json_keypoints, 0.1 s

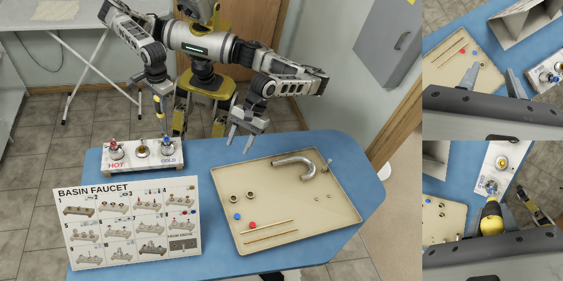R 448 15 312, 0 0 -100, -39 -92 0, 31. L 498 319 297, 46 -11 -88, -24 -97 0, 50. Base. Camera 1108 427 1040, -61 -20 -76, -36 93 5
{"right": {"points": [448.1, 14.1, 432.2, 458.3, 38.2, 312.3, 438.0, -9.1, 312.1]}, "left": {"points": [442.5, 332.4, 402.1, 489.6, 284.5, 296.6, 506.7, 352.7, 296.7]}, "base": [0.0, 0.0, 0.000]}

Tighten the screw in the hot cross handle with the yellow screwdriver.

{"right": {"points": [456.6, 1.1, 433.2, 459.3, 22.2, 313.3, 454.0, -19.0, 313.2]}, "left": {"points": [442.5, 332.6, 401.9, 489.6, 284.6, 296.5, 506.7, 352.8, 296.6]}}
